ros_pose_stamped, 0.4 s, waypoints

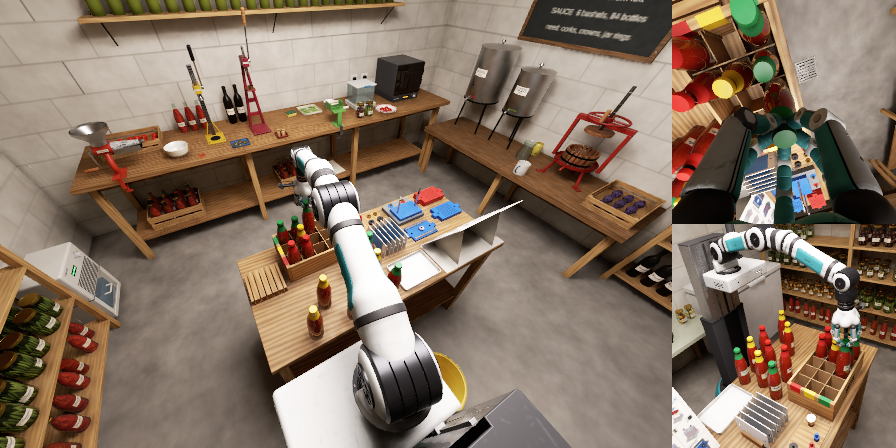R 814 -134 286, 10 -3 -99, 30 -95 6, 21, tips 0 -19 146, 17 -6 145, 11 15 146, -11 15 145, -18 -6 146. Base. Camera 16 148 1010, 61 -33 -72, -47 -88 0
pose: {position: {x: 0.8140, y: -0.1335, z: 0.2856}, orientation: {x: 0.987, y: 0.152, z: 0.048, w: 0.025}}
gripper: {position: 0.0210}
thumb: {thumb_x: 0.0000, thumb_y: -0.0186, thumb_z: 0.1461}
index: {index_x: 0.0175, index_y: -0.0055, index_z: 0.1454}
middle: {middle_x: 0.0107, middle_y: 0.0148, middle_z: 0.1460}
ring: {ring_x: -0.0107, ring_y: 0.0153, ring_z: 0.1453}
little: {little_x: -0.0181, little_y: -0.0058, little_z: 0.1459}
base: {forward: 0.0000, left: 0.0000, turn_left: 0.000}

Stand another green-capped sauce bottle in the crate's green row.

pose: {position: {x: 0.8143, y: -0.1336, z: 0.2267}, orientation: {x: 0.986, y: 0.152, z: 0.057, w: 0.027}}
gripper: {position: 0.0068}
thumb: {thumb_x: 0.0000, thumb_y: 0.0042, thumb_z: 0.1319}
index: {index_x: -0.0105, index_y: 0.0048, index_z: 0.1240}
middle: {middle_x: -0.0090, middle_y: -0.0093, middle_z: 0.1244}
ring: {ring_x: 0.0044, ring_y: -0.0094, ring_z: 0.1253}
little: {little_x: 0.0114, little_y: -0.0001, little_z: 0.1253}
base: {forward: -0.0004, left: 0.0000, turn_left: 0.000}
